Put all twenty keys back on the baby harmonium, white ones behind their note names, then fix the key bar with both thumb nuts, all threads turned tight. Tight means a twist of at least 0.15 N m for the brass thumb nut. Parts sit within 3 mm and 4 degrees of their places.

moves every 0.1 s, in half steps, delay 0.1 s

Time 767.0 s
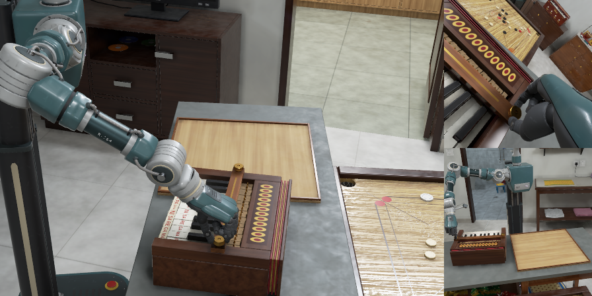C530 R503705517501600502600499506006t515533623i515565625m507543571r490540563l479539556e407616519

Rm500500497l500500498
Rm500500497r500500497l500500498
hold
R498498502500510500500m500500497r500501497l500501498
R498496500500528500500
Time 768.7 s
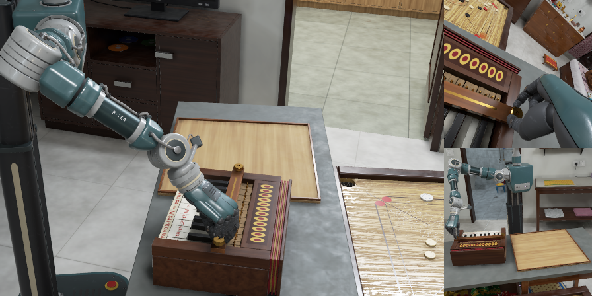C530 R503705517501600503594500466004t518535623i518563625m507545563r490543556l478541551e412608521

Rt501512496i501488496
Rt501500500i501500500r500499500
Rt500499500i501501500
Rt500499499i501502500
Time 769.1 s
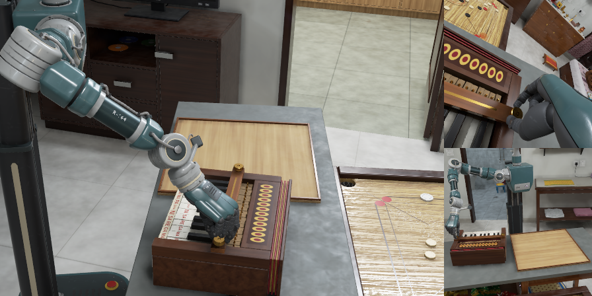C530 R503705517501600503594500466008t519532624i517565625m507545563r490542556l478541551e412608521

Rt500499499i501502500
Rt500497500i501503500
Ri501503500
Ri500501500
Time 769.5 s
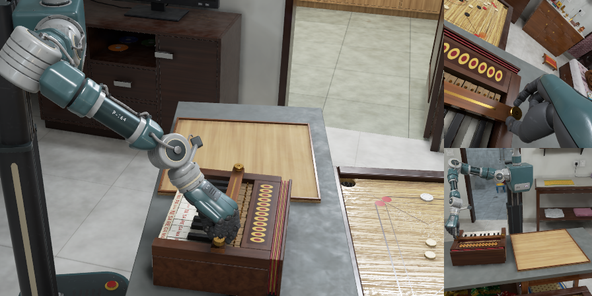C530 R503705517501600503594500466012t519530623i518568625m507545563r490542556l478541551e412608521

R496500503500492500500t499496500i499500500m500499504r500499502l500499501
R496500503500480500500t498496500i498500500m500499506r500498506l501498505
R496498503498474500500t497496501m499500506l500499504
R498496500498472500500i498501501m499500506e507496503
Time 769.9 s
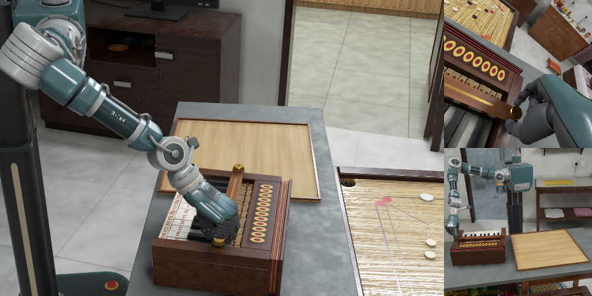C530 R503705517501600502597500477016t517526624i516568625m507544568r490540561l479540555e414606523

R498498500500472498500m500499505r500500502l500500502
R496498501500474498500i499500500m500500502r500500502
R494500503500476500500m500500502r500500502
R496500503498476500500m500500502r500500502l500500502
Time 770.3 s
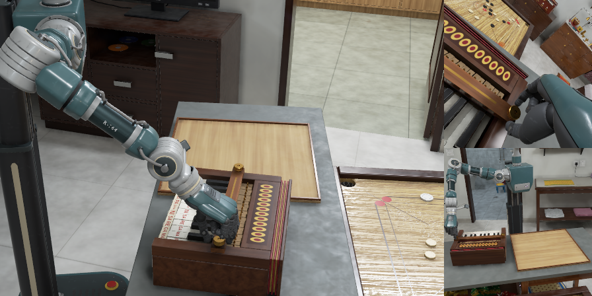C530 R503705516501600502600499495017t516524625i515569625m506544572r490540564l478540557e410611521

R499500504498480500500r500500502
R498498502500488500500r500500502
Rl501500501
hold
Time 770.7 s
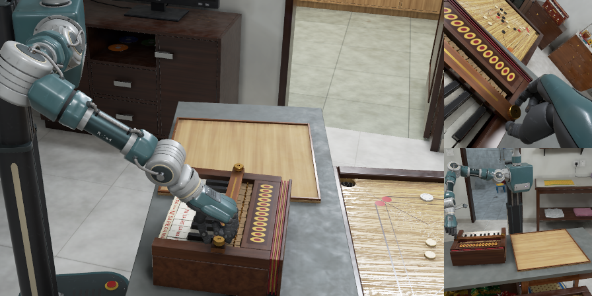C530 R503705516501600502600499505017t516524625i515569625m507543574r490540566l478540559e407615519

hold
Rt499505500i500497500l500499501
Rt499506500i500496500
Ri500495500
Rt500505500i500501500
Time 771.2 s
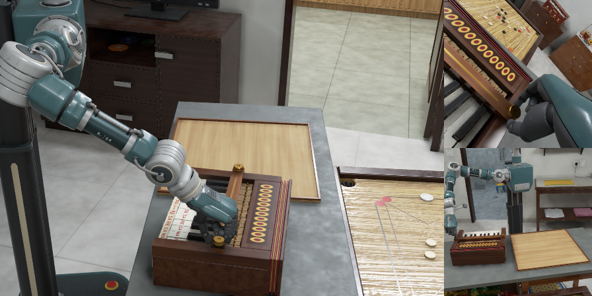C530 R503705516501600502600499505011t515530625i515567626m507543574r490540566l479539560e408615519

Rt500505500i500501500
Rt500505500
Rt500503499i500495499
Rt501506498i501490498m500500498r500500498l500501498
Rt501510496i502486497m500500497r500500497l501500497
